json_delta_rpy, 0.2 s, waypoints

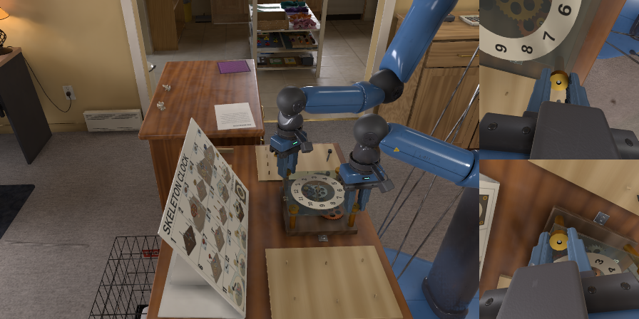R 505 -29 93, 0 0 -100, -83 -56 0, 24. L 349 128 94, 0 0 -100, -99 -11 0, 24. Base. Camera 645 834 752, 0 -81 -58, -100 2 -2

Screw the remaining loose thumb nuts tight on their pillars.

{"right": {"position": {"x": 0.9, "y": -0.6, "z": 0.5}, "rotation": {"roll": -0.4, "pitch": -0.1, "yaw": -44.3}, "grip": 0.00}, "left": {"position": {"x": 0.7, "y": -0.4, "z": 0.6}, "rotation": {"roll": 0.0, "pitch": 0.0, "yaw": -51.7}, "grip": 0.00}, "base": {"forward": -0.1, "left": 0.1, "turn_left": 0.0}}
